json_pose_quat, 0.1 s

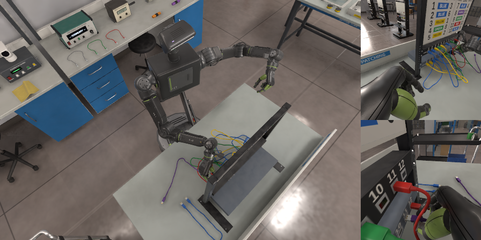R 660 -91 104, 62 14 -78, 22 -98 0, 2, tips 13 34 124, 16 57 126, 6 45 63, -10 43 56, -22 42 51. L 332 422 284, -11 -63 -77, -99 17 1, 14, tips 15 -26 124, 15 -67 126, 7 -44 74, -10 -40 66, -21 -39 60. Base. Camera 859 -321 1322, -46 18 -87, 45 89 -6
{"right": {"position": [0.660, -0.091, 0.104], "rotation": [0.037, -0.937, -0.102, -0.333], "gripper": 0.002, "thumb": [0.013, 0.034, 0.124], "index": [0.016, 0.057, 0.126], "middle": [0.006, 0.045, 0.063], "ring": [-0.010, 0.043, 0.056], "little": [-0.022, 0.042, 0.051]}, "left": {"position": [0.332, 0.422, 0.284], "rotation": [0.263, 0.608, -0.717, 0.217], "gripper": 0.014, "thumb": [0.015, -0.026, 0.124], "index": [0.015, -0.067, 0.126], "middle": [0.007, -0.044, 0.074], "ring": [-0.010, -0.040, 0.066], "little": [-0.021, -0.039, 0.060]}, "base": [0.000, 0.000, 0.000]}

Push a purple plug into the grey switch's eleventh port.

{"right": {"position": [0.660, -0.092, 0.102], "gripper": 0.000, "thumb": [0.018, 0.051, 0.118], "index": [0.019, 0.038, 0.118]}, "left": {"middle": [0.007, -0.044, 0.075], "ring": [-0.010, -0.040, 0.065]}}
